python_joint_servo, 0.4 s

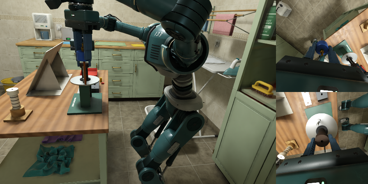R joints 103 19 -93 86 -77 93 -24, 473 -41 230, -1 0 -100, -100 -4 1, 43. L joints 134 58 -110 97 114 -105 77, 421 318 356, 1 0 -100, 62 -79 0, 39. Torso joints 380. Base. Camera 343 859 469, -16 -90 -40, -99 15 6
right.servo_j([1.798, 0.326, -1.616, 1.508, -1.351, 1.620, -0.424])
right.gripper.move(0.043)
left.servo_j([2.344, 1.012, -1.914, 1.696, 1.998, -1.837, 1.336])
left.gripper.move(0.039)
torso.move(0.380)
base.move(0.000, 0.000, 0.000)

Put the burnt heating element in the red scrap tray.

right.servo_j([1.884, 0.303, -1.557, 1.430, -1.282, 1.723, -0.455])
right.gripper.move(0.034)
left.gripper.move(0.000)
